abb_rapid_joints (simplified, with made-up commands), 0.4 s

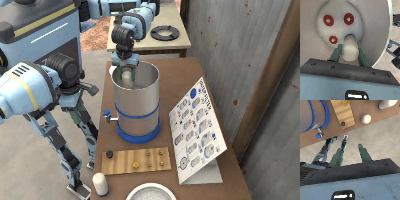R joints 110 40 -92 128 -84 88 57, 337 -139 359, -1 1 -100, 49 -87 -1, 50. L joints 101 48 -93 133 86 -88 -167, 322 176 306, 1 0 -100, -95 -30 -1, 47. Torso joints 497. Base. Camera 846 -478 962, -38 61 -69, 86 52 -1
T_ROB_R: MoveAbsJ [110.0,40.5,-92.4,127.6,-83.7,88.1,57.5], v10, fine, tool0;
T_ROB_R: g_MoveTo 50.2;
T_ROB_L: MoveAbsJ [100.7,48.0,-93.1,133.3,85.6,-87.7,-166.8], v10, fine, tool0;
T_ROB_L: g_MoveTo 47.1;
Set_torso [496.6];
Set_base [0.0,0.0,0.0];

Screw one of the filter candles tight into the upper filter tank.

T_ROB_R: MoveAbsJ [110.0,40.5,-92.4,127.6,-83.7,88.1,57.4], v10, fine, tool0;
T_ROB_L: MoveAbsJ [100.5,47.7,-93.2,132.7,86.0,-87.9,-167.8], v10, fine, tool0;
T_ROB_L: g_MoveTo 57.1;
